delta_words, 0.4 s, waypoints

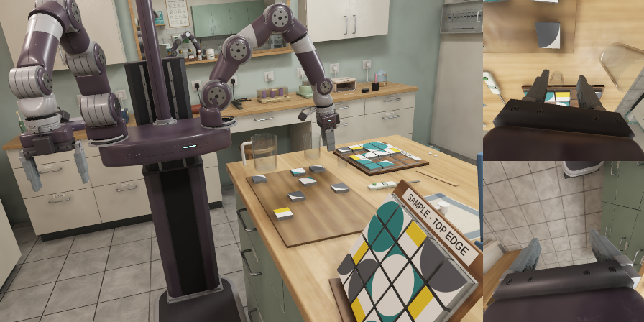R -445 283 722, 0 100 0, 97 0 22, 94. L 288 425 1213, 11 99 1, -3 -1 100, 54. Base. Camera 515, -3 35 93, 100 9 0

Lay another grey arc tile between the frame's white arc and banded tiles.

R right 1 tipaway 0 L left 54 down 48 near 44 tipnear 1 ccw 9 tipleft 3 B500500500
